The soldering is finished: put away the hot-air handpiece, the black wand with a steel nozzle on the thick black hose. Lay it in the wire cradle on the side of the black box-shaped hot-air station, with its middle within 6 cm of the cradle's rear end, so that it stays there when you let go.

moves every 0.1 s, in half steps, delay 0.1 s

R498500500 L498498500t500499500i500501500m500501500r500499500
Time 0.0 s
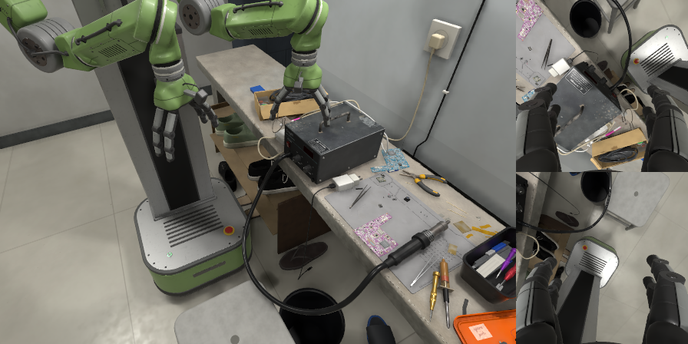C543 R459606392504600501442503419126t518426647i518574647m482574647r482426647e386561419 L528616426500600500404500527126t518574647i518426647m482426647r482574647e464560469

R496500498500502500500 L502500496498502498500t500494500i500506500m500506500r500494500
R493498493500504500500 L507500489494504495500t500488500i500512500m500512500r500488500
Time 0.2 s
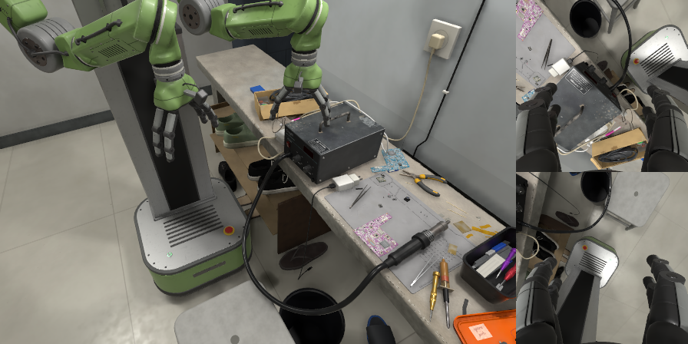C543 R459606392504600501442503419126t518426647i518574647m482574647r482426647e386561419 L528616426500600500404500527126t518573647i518427647m482427647r482573647e464560468

R483498486500506500500 L516500475489508493500t500488500i500512500m500512500r500488500
R474500478500510500500 L526502460481512490500t500491500i500511500m500511500r500489500
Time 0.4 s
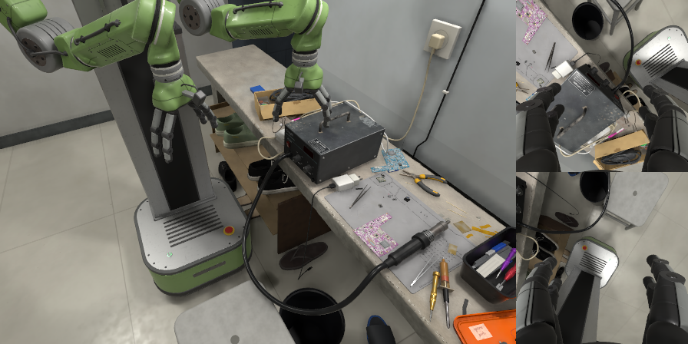C543 R458606391504600501440503420126t518426647i518574647m482574647r482426647e386561419 L529616424502600497404503529115t518565647i518435647m482435647r482565647e464561468

R467500469500516500500 L539504443475518484500t500494500i500511500m500511500r500489500
R459500462500520500500 L548504430472524479500t500495500i500511500m500511500r500489500
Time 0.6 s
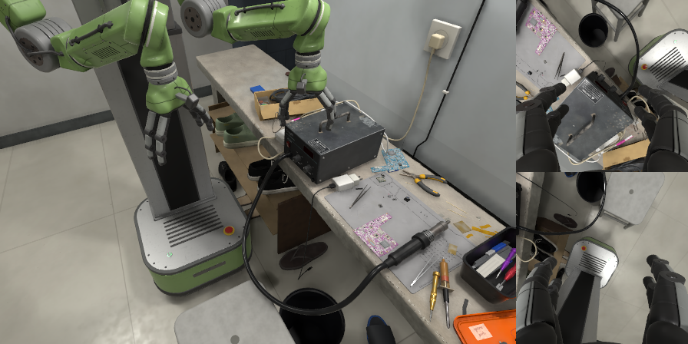C543 R455606388504600501437503422126t518426647i518574647m482574647r482426647e385561420 L533617419506599489406509534103t518560647i518441647m482441647r482559647e465562468

R453500460500522500500 L555504420472526475500t500495500i500511500m500511500r500489500
R447500459498524500500 L557506417474526476500t500494500i500511500m500511500r500489500
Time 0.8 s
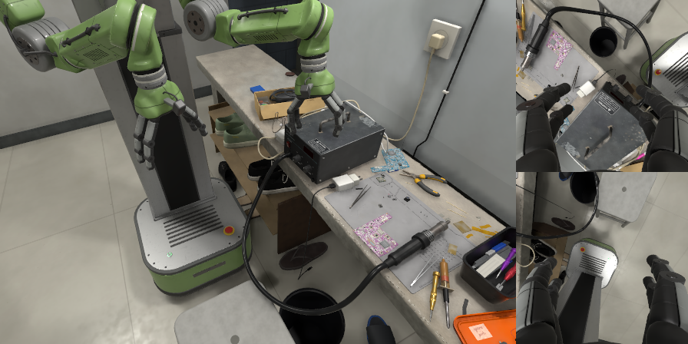C543 R450606383504600501431503428126t518426647i518574647m482574647r482426647e383561420 L539617410512597478411520541093t518557647i518448647m482448647r482552647e467563467

R441498459498526502500 L558506415476526476500t500493500i500511500m500511500r500489500
R437500462500526502500 L558506415478526476500t500492500i500511500m500511500r500489500
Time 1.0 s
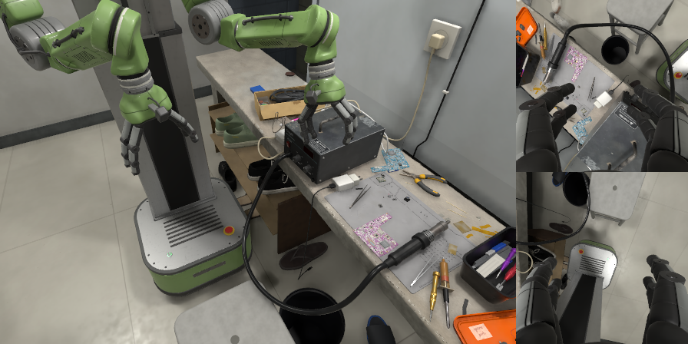C543 R444606379505600500425503434126t518426647i518574647m482574647r482426647e381561422 L545618401518593469417531547083t518553647i518454647m482454647r482546647e470565465

R435500466500526500500 L560506413482524474500t500491500i500505500m500505500r500495500
R432500470498528500500 L560506413486524475500t500491500i500505500m500505500r500495500
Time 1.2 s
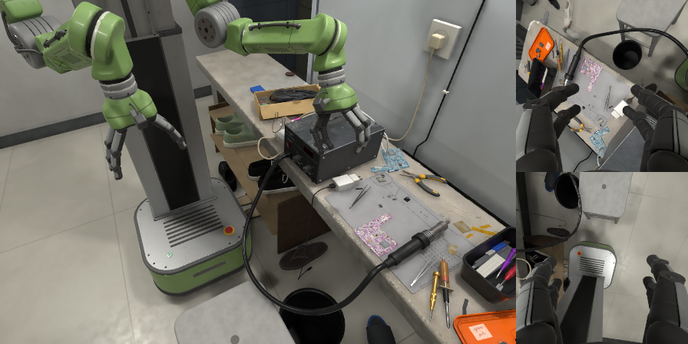C543 R438606375504600500419504442126t518426647i518574647m482574647r482426647e379561424 L552619392522589460425542552072t518548647i518460647m482460647r482540647e474567462

R434500474498528502500 L558504413488524477500t500491500i500503500m500503500r500497500
R436500478500526502500 L558504415492524479500t500496500i500501500m500501500r500499500
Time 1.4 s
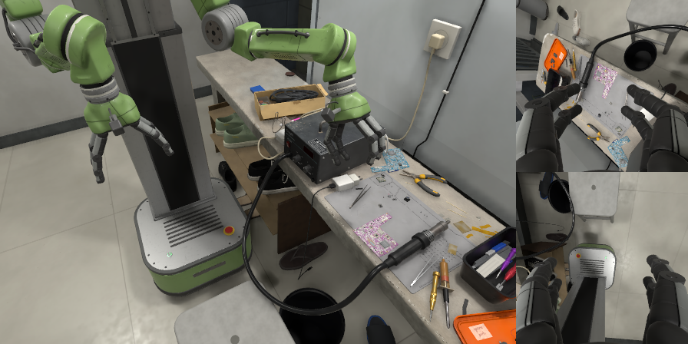C543 R431606371505600499413504451126t518426647i518574647m482574647r482426647e377561426 L559620382526585455434550556065t518543647i518462647m482462647r482538647e479567458

R439500485500524502500 L558506415494522479500t500492499i500516497m500516497r500484497
R445500489500522502500 L558506415498522480500t500498500i500501500m500501500r500499500
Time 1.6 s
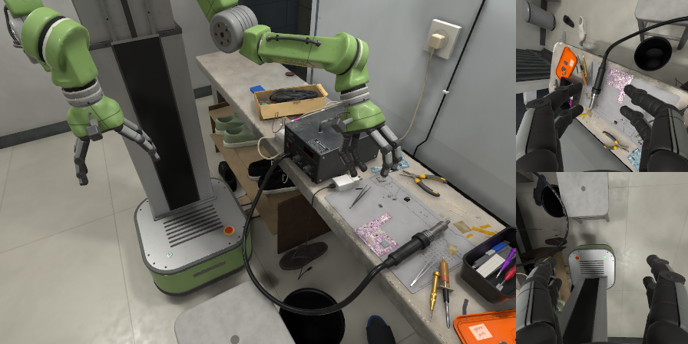C543 R424606369505600499409504460126t518426647i518574647m482574647r482426647e376560429 L565620372528582450443556560060t518539647i518463647m482463647r482537647e485567453

R453500492500518502500 L551504424500520482500t500492498i500511498m500511498r500489498
R460500495500516502500 L544500438501516486500t500500501i500494501m500494501r500506501
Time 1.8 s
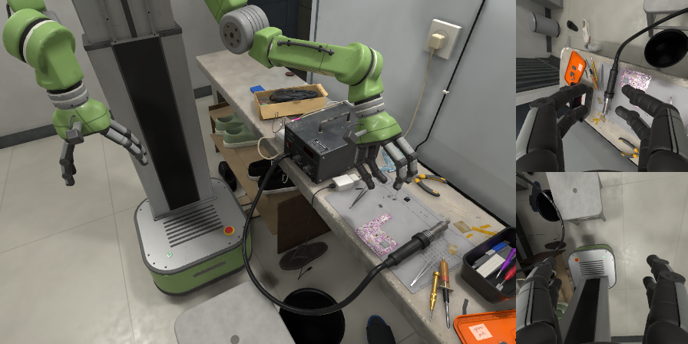C543 R418606368504600499406503467126t518426647i518574647m482574647r482426647e375560432 L572621363530580448452560564051t518536647i518469646m482469646r482531646e492566447

R470498497498512502500 L530500454503512490500t500501500
R480498500498508500500 L519498470503508494500t500503501i500493501m500493501r500507501
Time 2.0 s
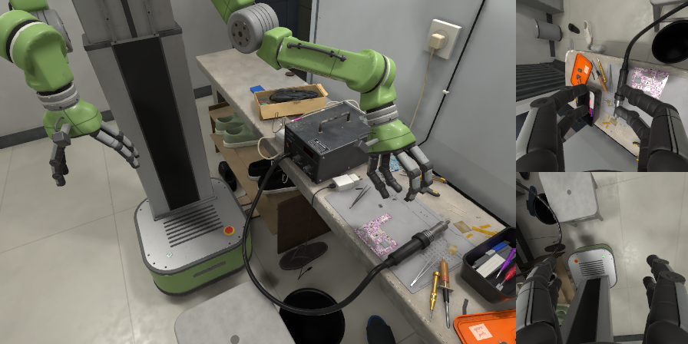C543 R415606367504600498404503472126t518426647i518574647m482574647r482426647e375560433 L576621357530579447458561567049t518534646i518469646m482469646r482531646e498563441

R488500503500504500500 L507498487t500501500
L502498496
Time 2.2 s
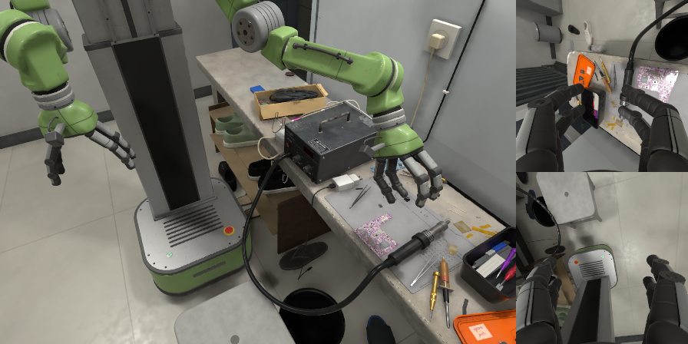C543 R413606367504600498403503475126t518426647i518574647m482574647r482426647e375559435 L578621354530579447461561569055t518536647i518465647m482465647r482535647e501562438

hold
hold
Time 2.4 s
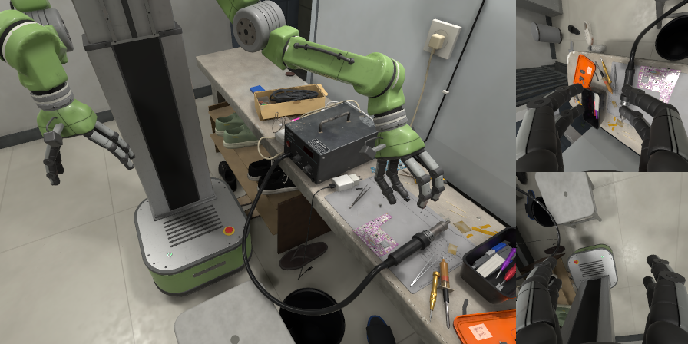C543 R413606367504600498403503475126t518426647i518574647m482574647r482426647e375559435 L578622354530579447461561569056t518536647i518464647m482464647r482536647e501561438

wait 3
R496498502 L498496502
hold
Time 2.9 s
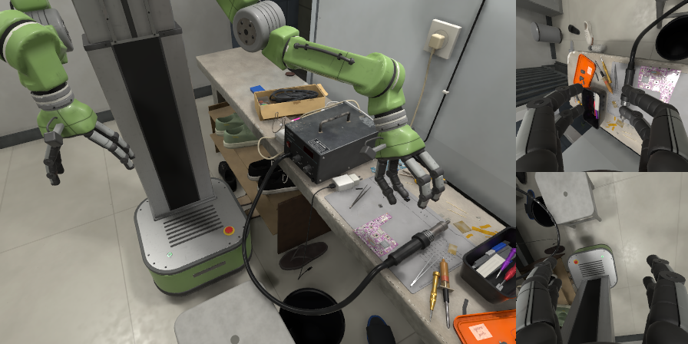C543 R413606367503600498403503475126t518426647i518574647m482574647r482426647e375559435 L578622354530579447461561569056t518536647i518464647m482464647r482536647e501561438

hold
L498498502
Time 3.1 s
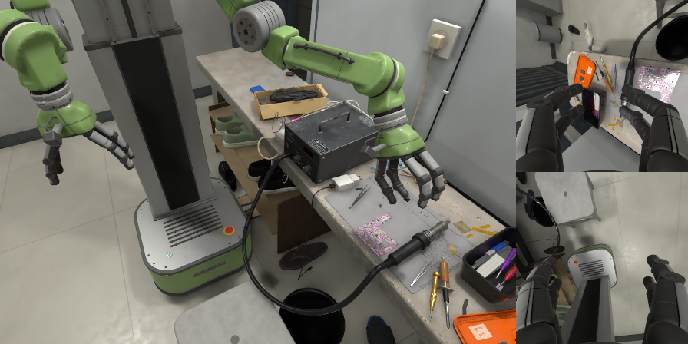C543 R412606367503600498403503475126t518426647i518574647m482574647r482426647e375559435 L578621354530579447461561569056t518536647i518464647m482464647r482536647e501561438

hold
R500500502
R500508502e500510498 L498506502e500512500
R498522502e500524498 L498520502e500526500
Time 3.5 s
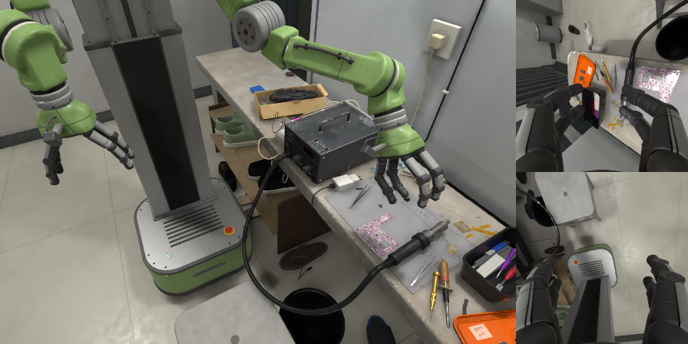C543 R412606367503600498403503475126t518426647i518574647m482574647r482426647e375559435 L578621354530579447461561569056t518536647i518464647m482464647r482536647e501561438

R498534502e500538498 L498534502e500538500
R498544500e500546498 L500544500e500546500
